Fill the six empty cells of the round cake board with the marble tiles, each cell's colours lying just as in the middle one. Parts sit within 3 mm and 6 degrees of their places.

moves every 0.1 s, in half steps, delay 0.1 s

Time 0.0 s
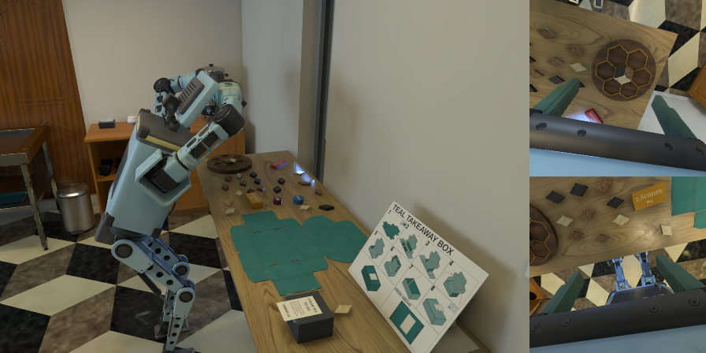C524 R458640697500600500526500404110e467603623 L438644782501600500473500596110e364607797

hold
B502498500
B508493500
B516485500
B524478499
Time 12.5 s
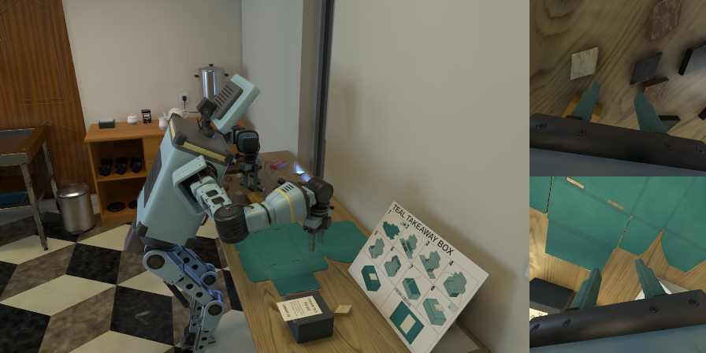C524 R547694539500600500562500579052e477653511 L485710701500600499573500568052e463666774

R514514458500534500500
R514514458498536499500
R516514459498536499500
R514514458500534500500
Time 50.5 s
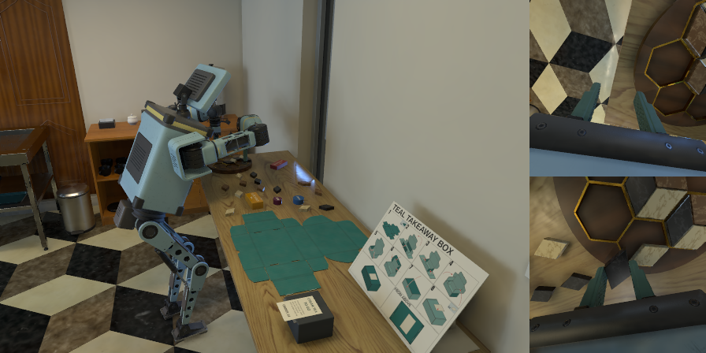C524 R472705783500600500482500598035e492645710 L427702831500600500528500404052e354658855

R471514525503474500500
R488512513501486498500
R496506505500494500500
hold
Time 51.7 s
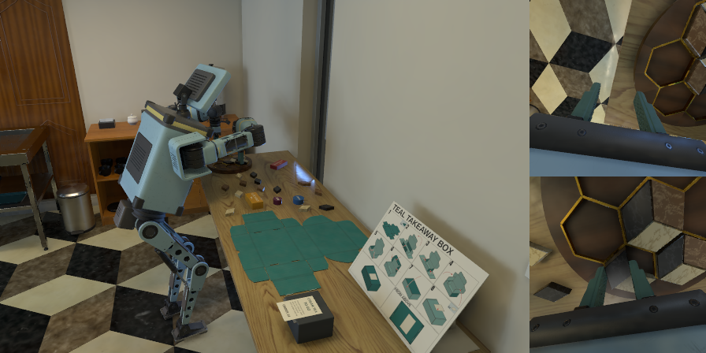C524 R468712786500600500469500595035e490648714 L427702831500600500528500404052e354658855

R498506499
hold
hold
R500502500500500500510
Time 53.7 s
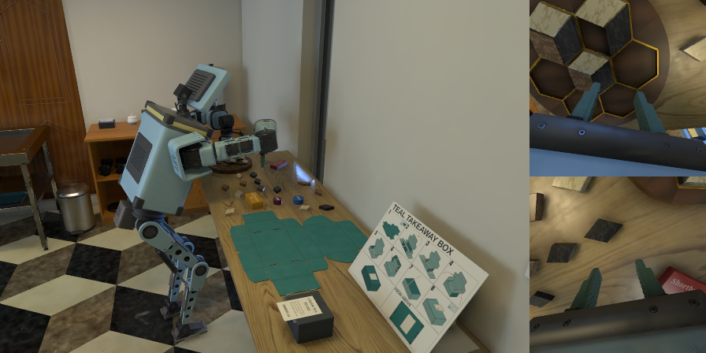C524 R504705756500600500500500600052e505645680 L451704778500600500487500401052e406659840

R581498433500520500500 L545504401500522500500e584500428
R581500433498520499500 L545504401498522499500e577500425
R578502434498522499500 L543506400498522499500
R578502434500520500500 L545504401500522500500
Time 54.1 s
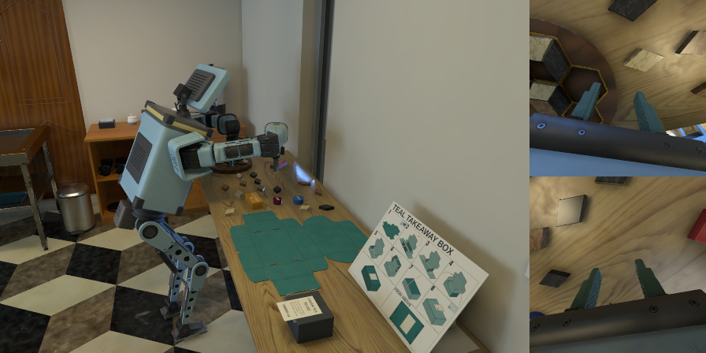C524 R522705741500600500516500599052e506645666 L460705756500600500471500404052e424659823

R579498435500520500500 L546502402500522500500
R582500432500522500500 L545506401500524500500
R579500435500520500500e497500465 L539514412498522499500
R578500434498520499500e496498472 L532522424498522499500
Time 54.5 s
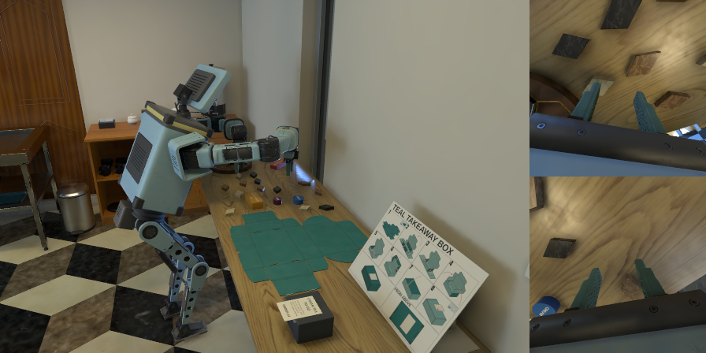C524 R540705726499600500532500595052e506646657 L470706735499600501454500411052e436660803

R578500436500520497500e499500482 L521528453498518499500
R579502435498520499500 L510528480498512499500
R579500435500522500500 L504518495
R577502435500522500500
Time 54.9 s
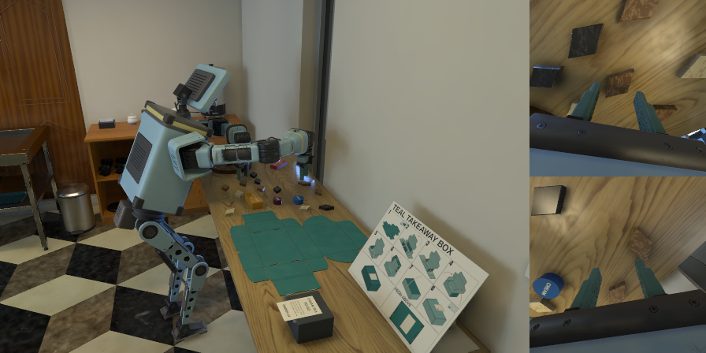C524 R557705712499600500547500588052e506647655 L473712728500600500446500416052e438662796

R569514442498520499500
R556524452500520497500
R535528471501516498500
R517526488500512500500
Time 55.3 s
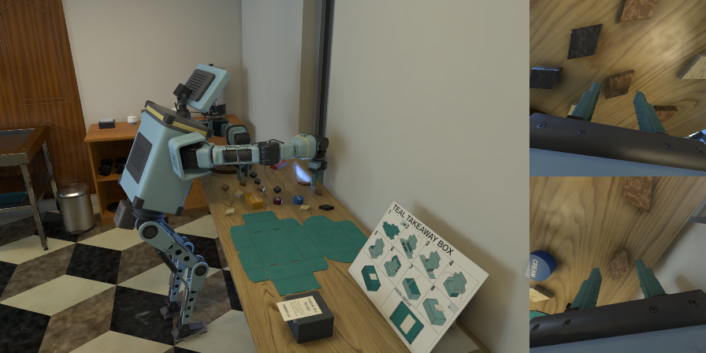C524 R570709701500600501559500581052e507651657 L473712728500600500446500416052e438662797

R504516498
R500506500
hold
hold
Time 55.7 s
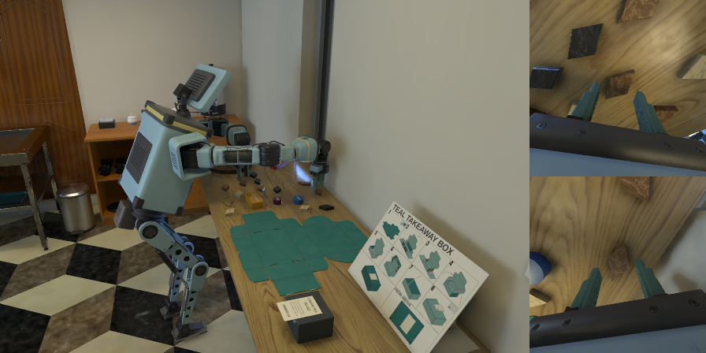C524 R570711701499600500561500579052e507652658 L473712728500600500446500416052e438662797

L501518498500502500500
L504534495
L501532496500502500500
L500518497
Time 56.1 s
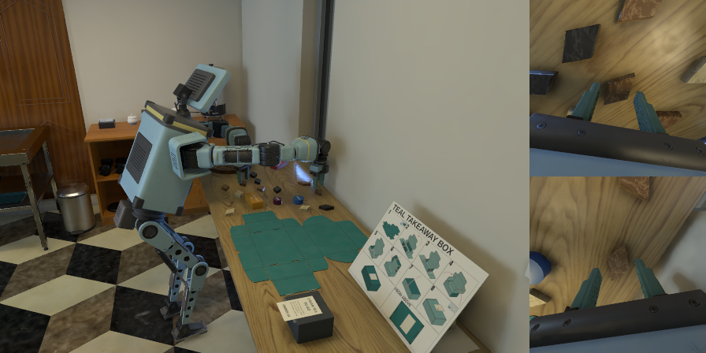C524 R570711701500600500561500579052e507652658 L474717728500600500445500416052e438665796

L500510500
hold
hold
L500500500500500500460
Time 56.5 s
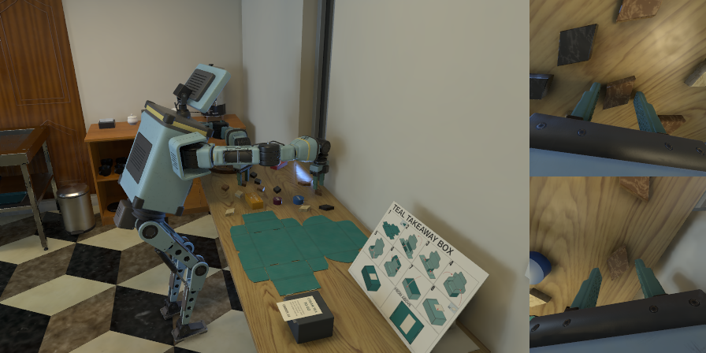C524 R570711701500600500561500579052e507652658 L474718728500600500445500417052e438665796

L500500500500500500460
L500500500500500500460
L500500500500500500490
L500496500500500500490
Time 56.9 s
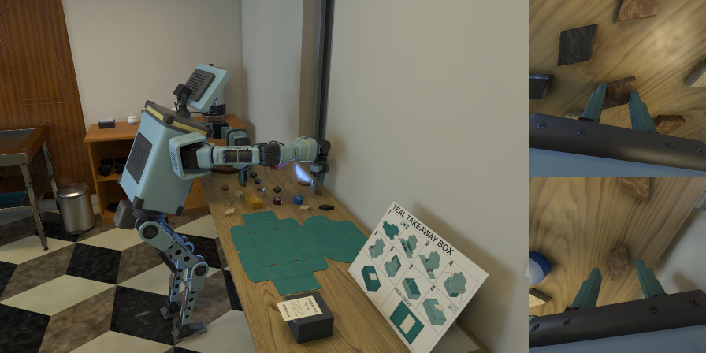C524 R570711701500600500561500579052e507652658 L474718728500600500445500417035e438665796

L500478500500500500490
L498458503500498500500
L492450517500490500500
L489452534500478500500e492470534
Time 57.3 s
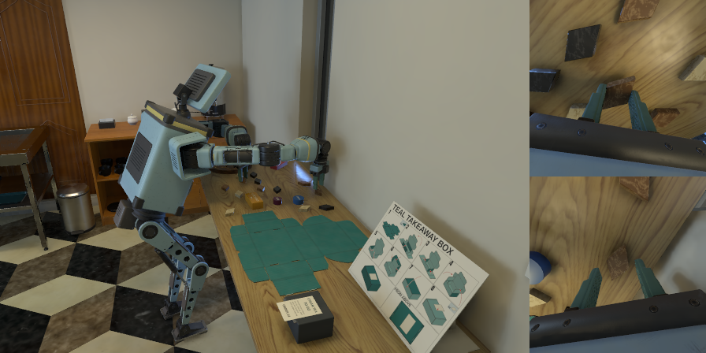C524 R570711701500600500561500579052e507652658 L473711729500600500448500415035e438662798

L483464550500470500500
L478478559500464500500
L477490563502462501500
L477496563502462501500
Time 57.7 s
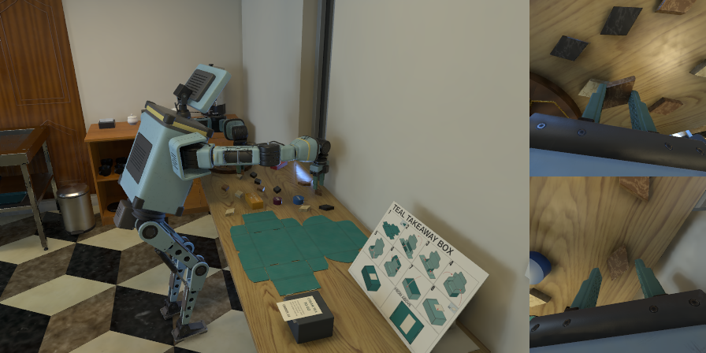C524 R570711701500600500561500579052e507652658 L468705741500600500471500404035e433659809

L477500563500462500500
L477500563500462500500
L477500563500462500500
L477500563500462500500
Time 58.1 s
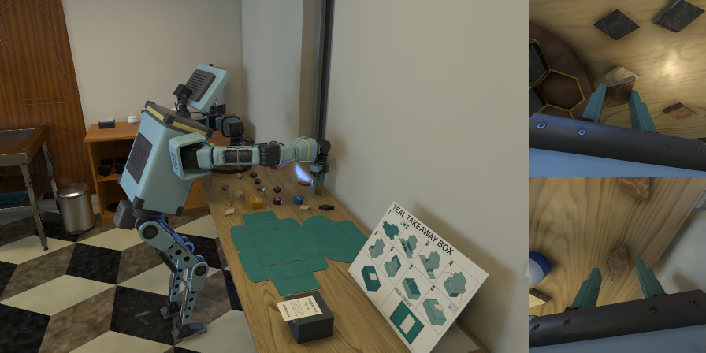C524 R570711701500600500561500579052e507652658 L463705755500600500501500400035e425660822

L477500563502462501500
L477500563502462501500e457496547
L477500563500462500500e454494548
L477498563500462500500
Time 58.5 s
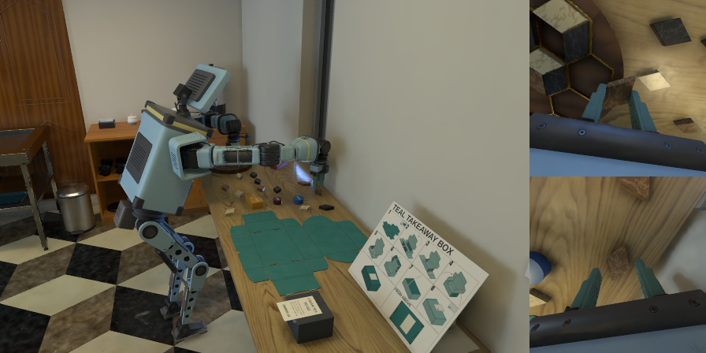C524 R570711701500600500561500579052e507652658 L458705769500600500530500404035e416660833

L476500562500464500500
L479498562500464500500
L477500563500462500500
L477500563502462501500
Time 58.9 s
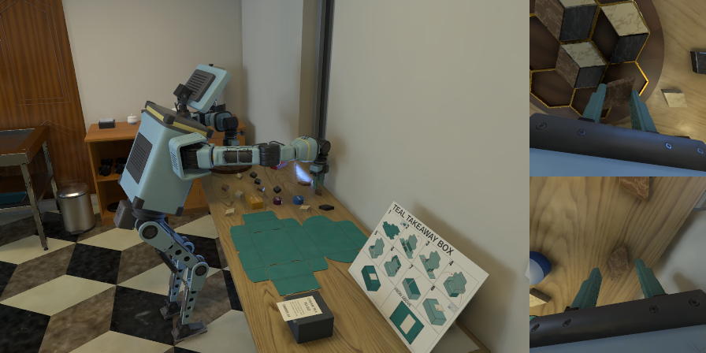C524 R570711701500600500561500579052e507652658 L453705783500600500556500417035e404661842

L477500563502462501500
L479500562500462500500
L477498563500462500500
L477498563500462500500
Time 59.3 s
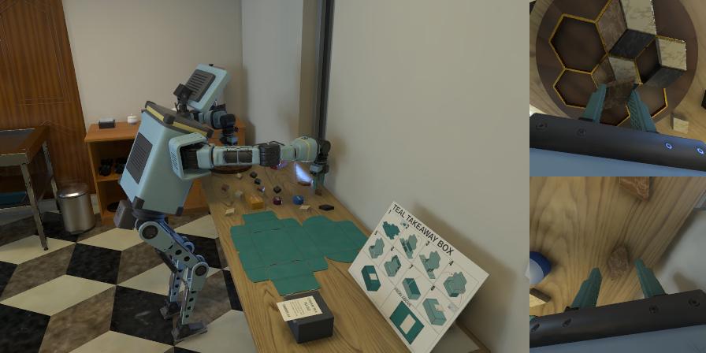C524 R570711701500600500561500579052e507652658 L448705797500600500577500437035e391661848

L477500563500462500500e440492523
L477502563500464500500
L479502562502464501500
L479508557502464501500
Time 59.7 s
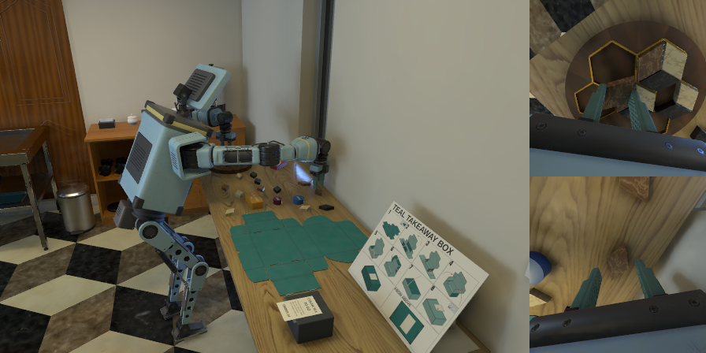C524 R570711701500600500561500579052e507652658 L443705810500600500591500458035e382660852

L485512544501468498500
L489514527501474498500
L496508512500486500500
hold
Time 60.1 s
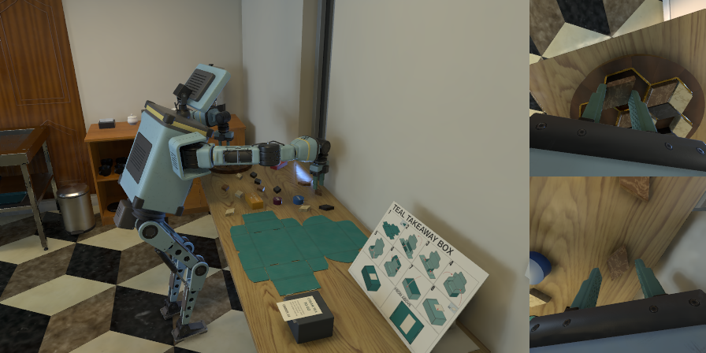C524 R570711701500600500561500579052e507652658 L440708818500600500598500480035e373661854

hold
hold
R504516498500504500500 L498510499500500500500
R506532495500508500500 L498518499
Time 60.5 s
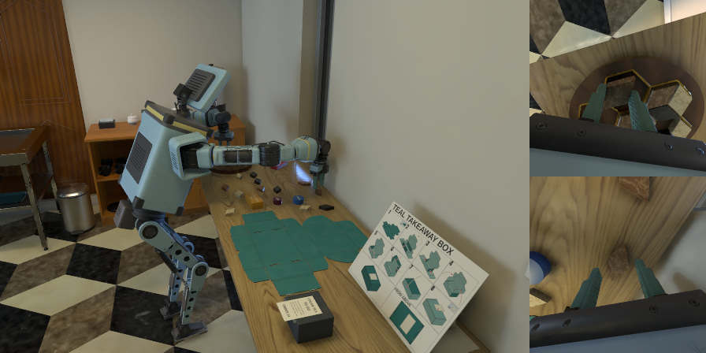C524 R570712701500600500561500579052e507652658 L440708818500600500598500480035e373661854

R505532496 L500522500
R501520498 L500520500
L497516500
R500502500 L499512502
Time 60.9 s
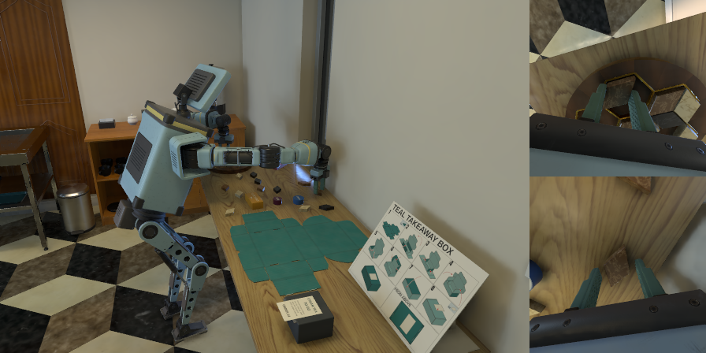C524 R571717700499600500564500577052e507655659 L440713818500600500598500480035e372664854

L499506502500498500500
R500502500
hold
hold
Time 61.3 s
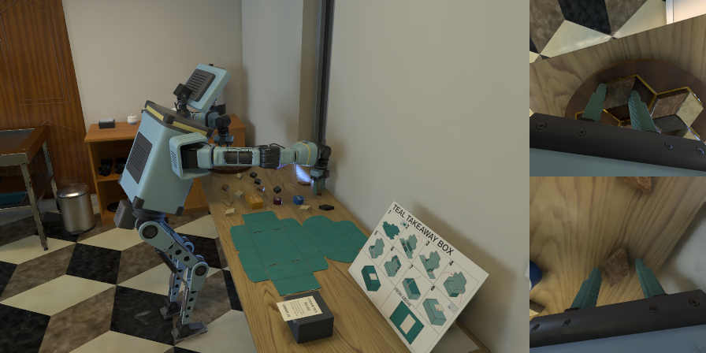C524 R571718700500600500564500577052e507655659 L440714818500600500598500481035e372664854

R500500500500502500460 L500500500500500500510
R500500500500502500460 L500500500500500500508
R500500500500500500460
R500500500500500500464
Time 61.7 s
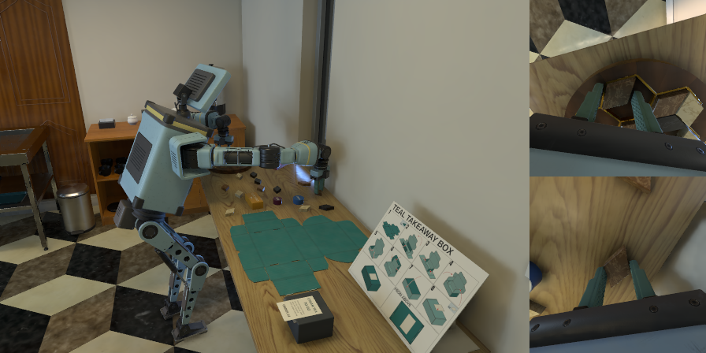C524 R571718700500600500564500577035e507655659 L440714818500600500598500481043e372664854

R500496500 L500498500
R499478502 L497482500
R496456505500498500500 L492464501500502500509
R481446516498492499500 L468458503500504500500
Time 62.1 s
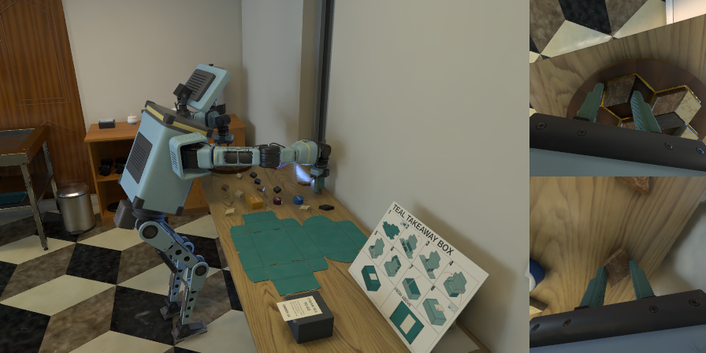C524 R571713700500600500564500577035e507653658 L439710818500600500598500480048e371662854

R463450532500482500500 L441460505500508500500
R447464547500472500500 L420466510500514500500
R437480557500466500500 L410476512500518500500e405478503
R432494564500462500500 L414484510499520502500
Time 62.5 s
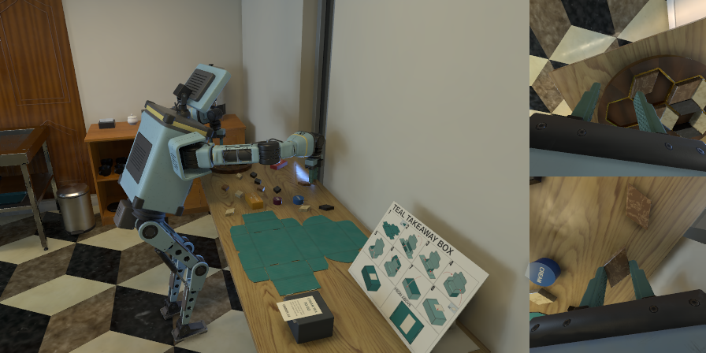C524 R560705710500600500548500588035e506648655 L423703820501600501596500471052e355658855

R431498565502462501500e500486507 L427490507499520502500
R430500563502462501500e502488514 L449498504499516502500
R430500563500462500500 L470504503500510500500
R432500564499462502500 L489506502
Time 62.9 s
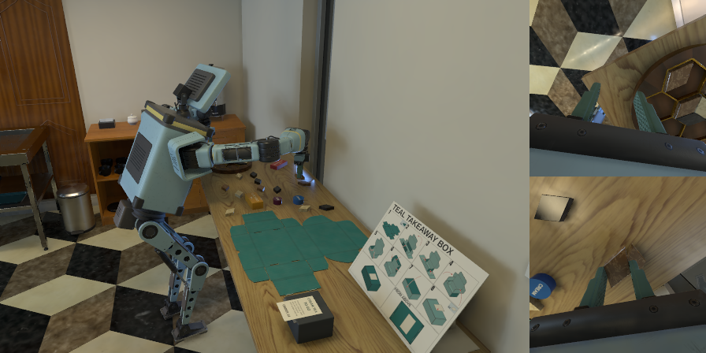C524 R544705724501600500520500598035e506646657 L411702821500600500591500459052e342657853

R432498564500462503500
R430500563502462501500
R430500563500462500500
R432500564500462500500
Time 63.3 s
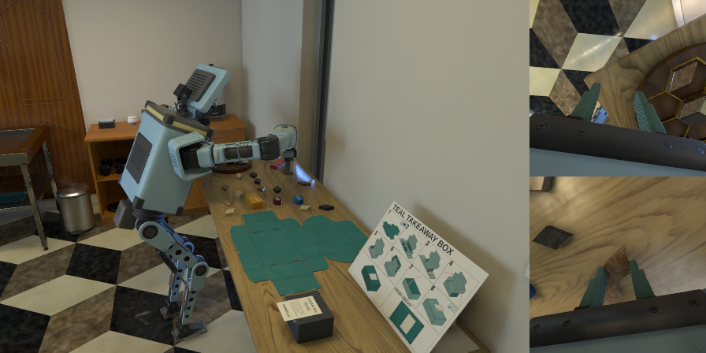C524 R529705738500600500491500600035e507646665 L411702821500600500591500459052e341657853

R429500564502462501500
R430500563502462501500
R433500562500464500500
R430500563500462500500e491492556
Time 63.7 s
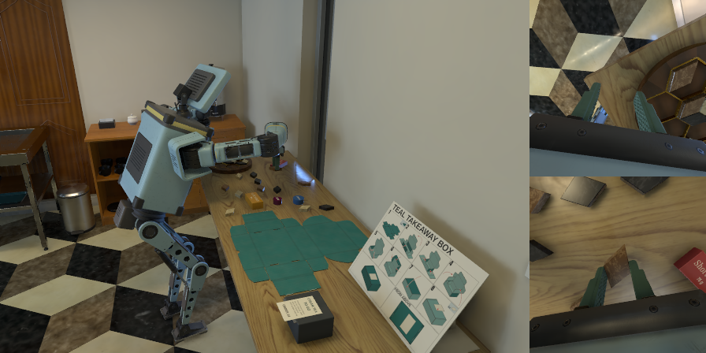C524 R514705752500600500463500593035e506646676 L411702821500600500591500459052e342657853

R429500564500462500500
R432498564500462500500
R432500564502464501500
R430500563502462501500
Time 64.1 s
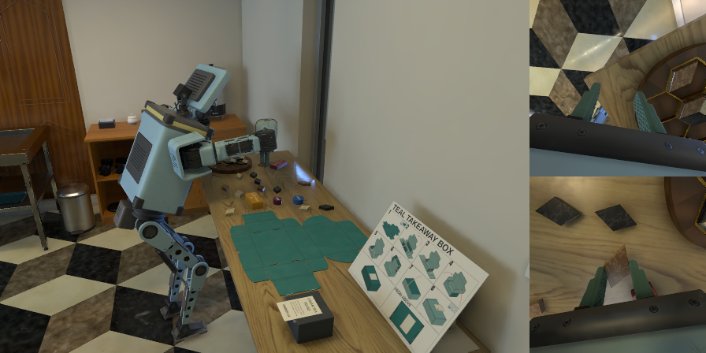C524 R498705766500600500438500578035e502645690 L411702821500600501591500459052e342657853

R430500563500462500500
R432498564500462500500
R430500563500462500500
R431500561502464501500
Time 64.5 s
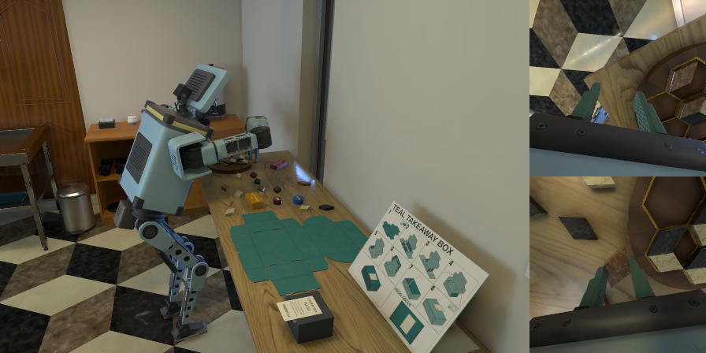C524 R485705778500600500420500559035e498646701 L411702821500600501591500459052e342657853

R432500564502462501500
R435502559500462500500
R439506554501464498500
R458510539503470500500
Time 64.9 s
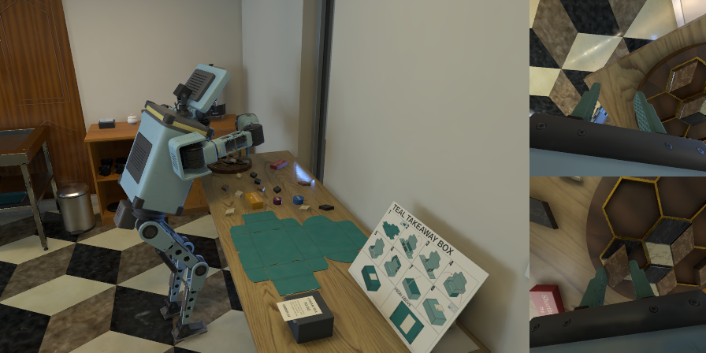C524 R468706793500600500405500531035e486648719 L411702821500600500591500459052e342657853

R477512520502480501500
R491510508500490500500
hold
R500500500500500500500
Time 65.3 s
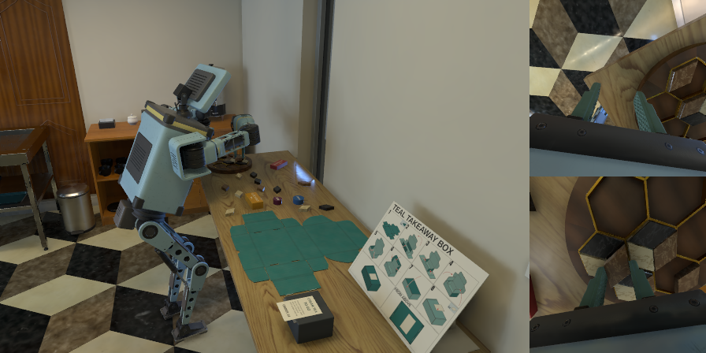C524 R465708796500600500402500521035e483649721 L411702821500600500591500459052e342657853

hold
R501500498
R503508500
R503516500
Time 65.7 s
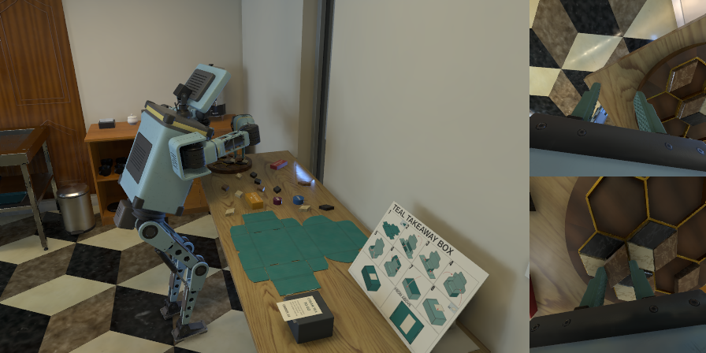C524 R466708796500600500402500521035e484649721 L411702821500600500591500459052e341657853

R503518500
R500516500
R500510500
R500504500
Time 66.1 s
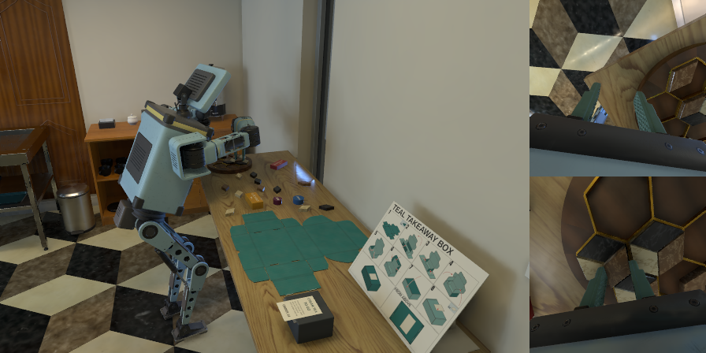C524 R466712796500600500402500521035e484651721 L411702821500600500591500459052e341657853

hold
hold
R500500500500500500510
R500500500500500500508
